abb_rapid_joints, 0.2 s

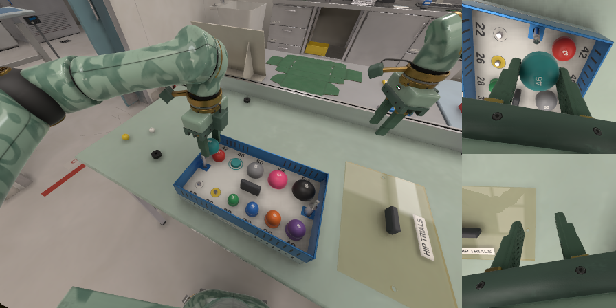R joints 124 44 -114 74 -106 104 -93, 602 -342 161, 0 -1 -100, 100 -7 0, 40. L joints 103 30 -82 107 134 -122 9, 479 106 141, 0 1 -100, 94 -33 0, 45. Torso joints 228. Base. Camera 192 11 457, 64 9 -76, 14 -99 0
T_ROB_R: MoveAbsJ [124.3,44.5,-114.0,74.3,-106.3,104.1,-92.5], vmax, fine, tool0;
T_ROB_R: g_MoveTo 39.8;
T_ROB_L: MoveAbsJ [102.8,30.5,-81.6,106.9,134.2,-121.8,9.2], vmax, fine, tool0;
T_ROB_L: g_MoveTo 44.8;
Set_torso [227.7];
Set_base [0.0,0.0,0.0];

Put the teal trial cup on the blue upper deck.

T_ROB_R: MoveAbsJ [124.4,44.5,-113.9,74.4,-106.3,104.2,-92.6], vmax, fine, tool0;
T_ROB_L: MoveAbsJ [98.6,22.1,-80.9,99.1,128.4,-120.9,8.5], vmax, fine, tool0;
T_ROB_L: g_MoveTo 34.9;
